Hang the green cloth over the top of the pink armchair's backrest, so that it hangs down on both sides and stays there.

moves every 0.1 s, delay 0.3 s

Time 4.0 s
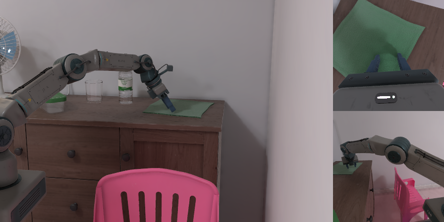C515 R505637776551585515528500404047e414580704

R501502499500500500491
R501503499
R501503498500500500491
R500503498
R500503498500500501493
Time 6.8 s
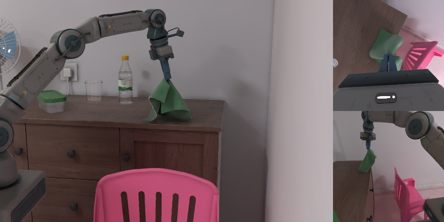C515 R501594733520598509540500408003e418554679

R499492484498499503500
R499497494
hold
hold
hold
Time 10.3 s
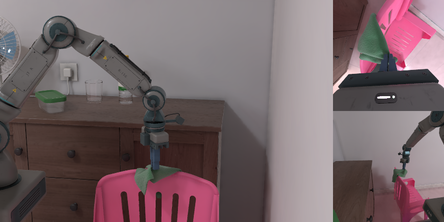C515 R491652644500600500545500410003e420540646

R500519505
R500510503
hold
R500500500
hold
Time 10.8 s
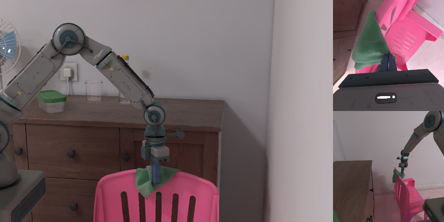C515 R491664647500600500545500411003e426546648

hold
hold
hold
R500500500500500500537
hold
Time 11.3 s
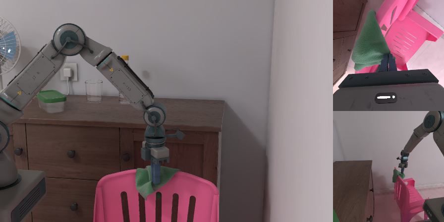C515 R492664647500600500545500411003e426546648

hold
hold
R500495497500500500510
R499487490
R498476483500500500514
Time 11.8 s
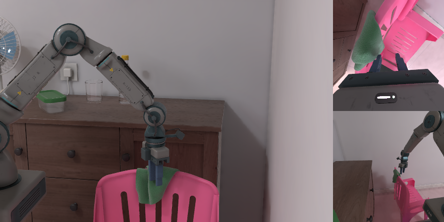C515 R492664647500600500545500411040e426546648

R497465479
R498457480500500500521
R498453485
R499453490500500501517
R499453493
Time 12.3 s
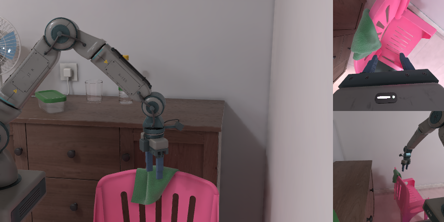C515 R491652640500600500545500411078e421541645

R499458494500501500508
R499466496
R500478497
R501491499
R500498500
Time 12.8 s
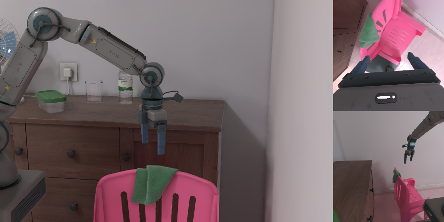C515 R490628635500600500545500411110e410533641

hold
R500500500
hold
hold
hold
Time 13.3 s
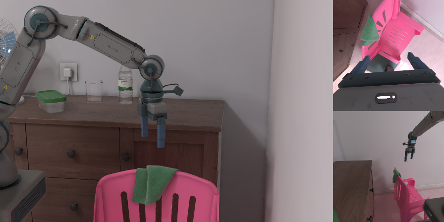C515 R490624635500600500545500411110e408532640

hold
hold
hold
hold
hold
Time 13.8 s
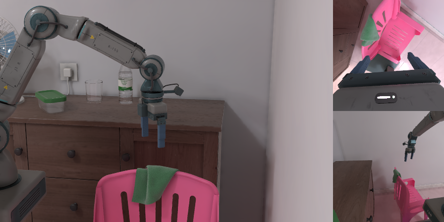C515 R490624635500600500545500411110e408532640

hold
hold
hold
hold
hold
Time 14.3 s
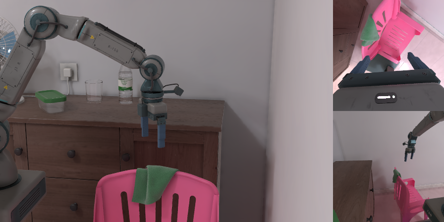C515 R490624635500600500545500411110e408532640

done
